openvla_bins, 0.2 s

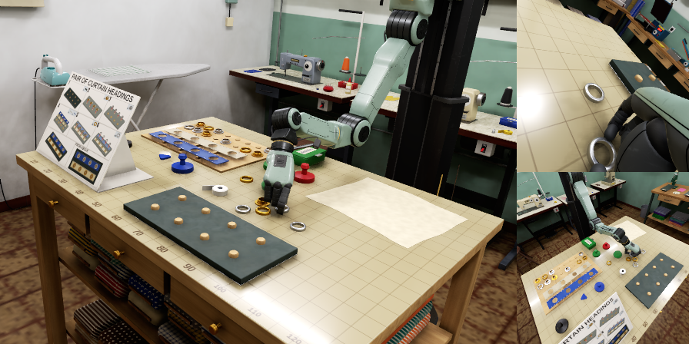R 65 108 1336, -7 93 37, -16 36 -92, 22, tips 23 28 129, 23 84 131, 8 54 78, -13 50 69. Base. Camera 595, 7 -92 -37

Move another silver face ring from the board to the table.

128 126 127 128 128 128 52 128 126 128 128 130 128 128 128 128 128 128 128 128 128 128
